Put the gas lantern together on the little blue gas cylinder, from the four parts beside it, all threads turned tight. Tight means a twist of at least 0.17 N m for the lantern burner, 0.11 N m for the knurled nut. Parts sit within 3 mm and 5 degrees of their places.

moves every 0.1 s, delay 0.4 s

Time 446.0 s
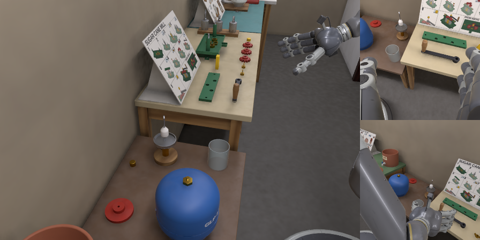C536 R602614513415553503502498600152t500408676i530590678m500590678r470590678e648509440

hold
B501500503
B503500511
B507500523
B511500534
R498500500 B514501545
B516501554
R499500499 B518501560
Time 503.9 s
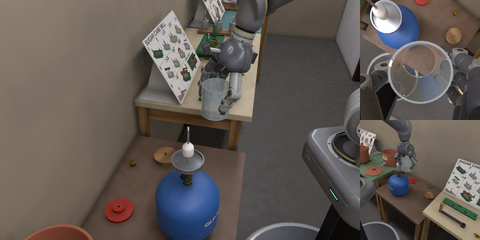C536 R522606432471595490462499593076t500449676i530540678m500549678r470539678e616498390

R477487469499479501500
R481492474498484501500
R486496481499489500500
R493498489499493500500
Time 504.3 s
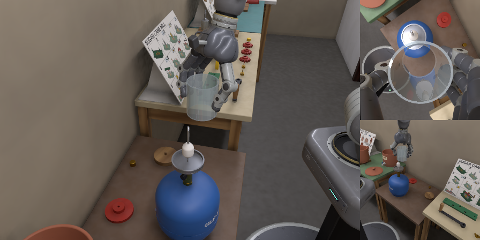C536 R511595415479595479429499570076t500449676i530540678m500549678r470539678e610498392

R498499496
hold
hold
R501513500
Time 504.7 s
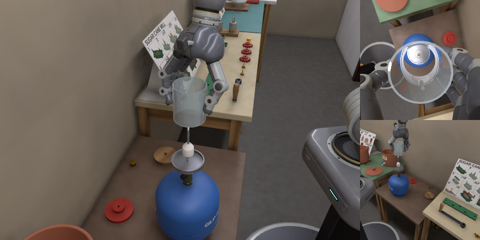C536 R503592405484595474415500552076t500449676i530540678m500549678r470539678e605498394

R502526501
R501534501
R500536500
R501537500
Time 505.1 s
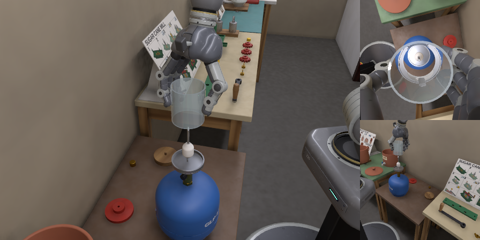C536 R503592405484595473414500552076t500449676i530540678m500549678r470539678e604498394

R501536500
R501534500
R500530500
R500523500
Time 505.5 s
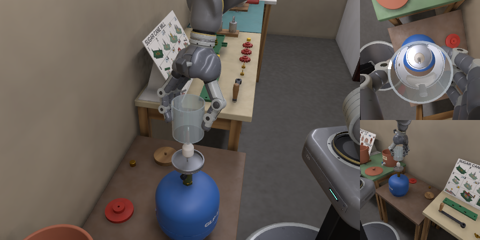C536 R504608405484595473414500552076t500449676i530540678m500549678r470539678e598498396

R501516500
R501508500
hold
R500499500
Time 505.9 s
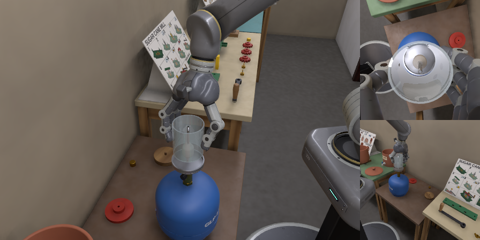C536 R504622405484595473414501552076t500449676i530540678m500549678r470539678e590500398

hold
hold
R500500500
R499501500
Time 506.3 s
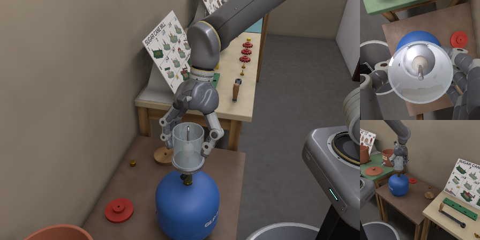C536 R504626405484595473414500552076t500449676i530540678m500549678r470539678e589500398

R499502500
R500503500
R500503500
R500503500
R500503500
R500503500
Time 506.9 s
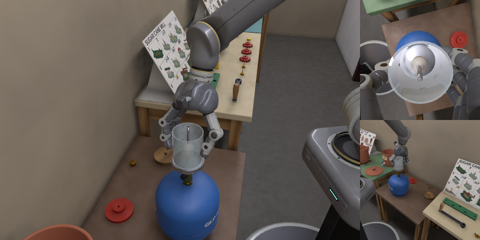C536 R503626405484595473414500552076t500449676i530540678m500549678r470539678e588500398

R500503500
R500503500
hold
hold
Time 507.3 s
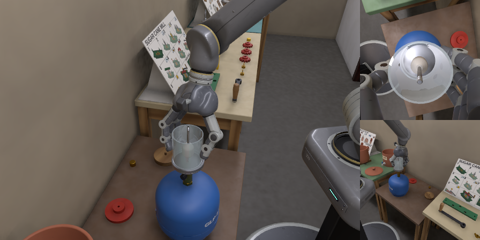C536 R503628405484595473414500552076t500449676i530540678m500549678r470539678e587500399

Rt500514499i500495500m500486499r500496500
Rt500502504i500513503m500500503r500516504
Rt500480506i500545501m500515504r500555498
Rt500465502i500576483m500535501r500572486
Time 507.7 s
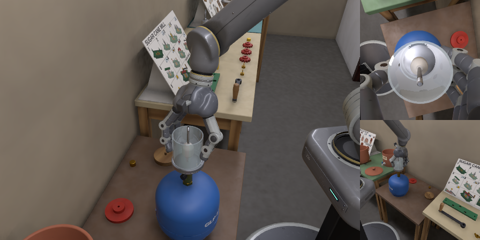C536 R503629405483595473414500552076t500449676i530540678m500549678r470539678e587500399

Rt500462497i500559482m500537497r500562477
Ri500533484r500529485
Rt500489496i500514490r500516488
Rt500494497i500510492
Ri500507494
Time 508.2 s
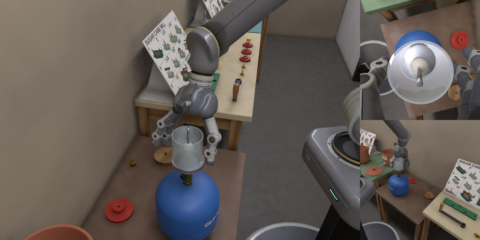C536 R503629405484595473414500552137t500420680i530607669m500580681r470609669e587501399

R501492500500503500500t500506499m500492500
R501478500500508500500t500512500m500488500
R501462500500512500500t500512500m500489500
R500451500500516500500t500510500m500489500
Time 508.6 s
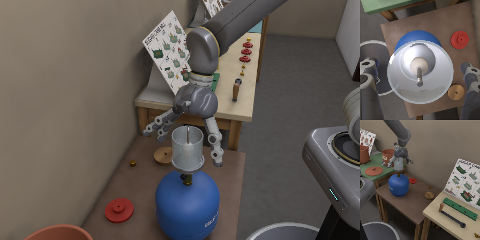C536 R503629405484595473414500552152t500408676i530623658m500590678r470624658e587501399

R497448499500520500500t500508500m500489500
R492450500500523500500t500506500m500489500
R481469502500524499500t500506499m500489499
R466501503500524500500t500507499m500489499
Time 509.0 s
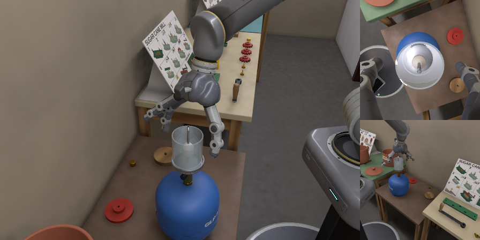C536 R503614405479595476425500566131t500421676i530624657m500575678r470624657e599498395

R455526504500522500500t500508500m500488500
R455534505499520501500t500508500m500487501
R457535505500519502500t500509500m500487498
R458536505501519502500t500509500m500488493
